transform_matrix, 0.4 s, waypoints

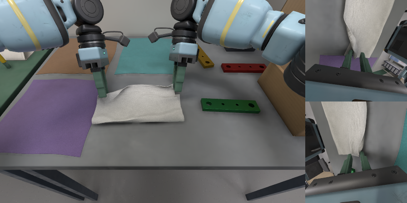R 548 -74 28, -53 9 -84, 85 10 -52, 24. L 524 144 30, -51 -11 -85, -85 -11 52, 24. Base. Head 0 50. Camera 221 0 346, 64 0 -77, 0 -100 0
right matrix: -0.040 0.846 -0.531 0.548 0.990 0.105 0.092 -0.074 0.134 -0.522 -0.842 0.028; gripper: 0.024
left matrix: 0.148 -0.845 -0.514 0.524 -0.988 -0.108 -0.108 0.144 0.036 0.524 -0.851 0.030; gripper: 0.024
base: 0.000 0.000 0.000
head: 0.000 0.872

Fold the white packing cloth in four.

right matrix: -0.044 0.860 -0.509 0.558 0.990 0.105 0.092 -0.074 0.133 -0.500 -0.856 0.030
left matrix: 0.147 -0.856 -0.495 0.533 -0.988 -0.108 -0.107 0.144 0.038 0.505 -0.862 0.032
